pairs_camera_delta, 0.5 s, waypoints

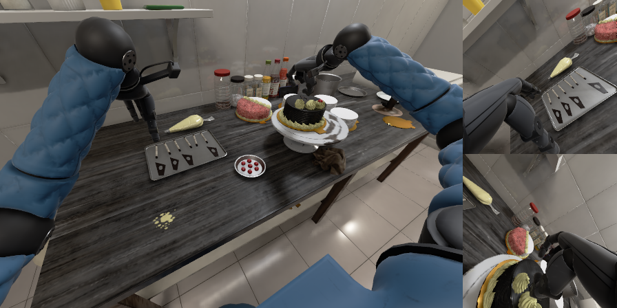R 248 -236 603, 16 48 86, -43 -75 50, 18, tips 17 23 108, 26 70 109, 6 44 74, -13 40 67. L -215 -77 448, 0 75 66, 46 59 -66, 96, tips 17 13 122, 29 -106 123, 6 -107 125, -18 -107 121. Camera 483, 0 -74 -67

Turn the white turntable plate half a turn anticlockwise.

R: position x=-35 y=+22 z=-25 rotation rx=+10.4 ry=+20.8 rz=+23.4 thumb thumb_x=+0 thumb_y=-1 thumb_z=+0 index index_x=+0 index_y=+0 index_z=+0 middle middle_x=+0 middle_y=+0 middle_z=+0 ring ring_x=+0 ring_y=+0 ring_z=+0 | L: position x=+0 y=+0 z=+0
